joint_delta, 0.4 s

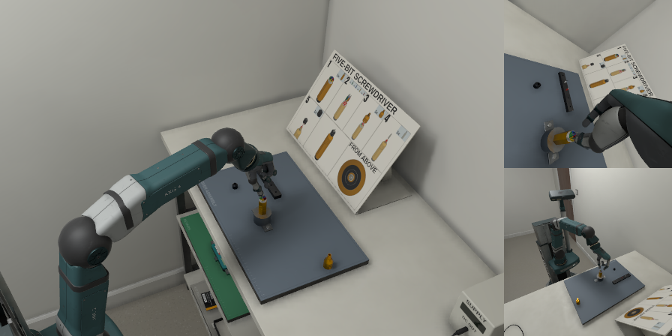R joints -7 5 84 53 -20, 592 67 132, 8 -19 -98, 92 38 0, 8, tips 15 30 125, 15 61 126, 7 44 74. Torso joints 322. Camera 4 -702 1068, 43 60 -67, 82 -57 1

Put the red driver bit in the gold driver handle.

R453601369530499498t500502500i500501500m500500500
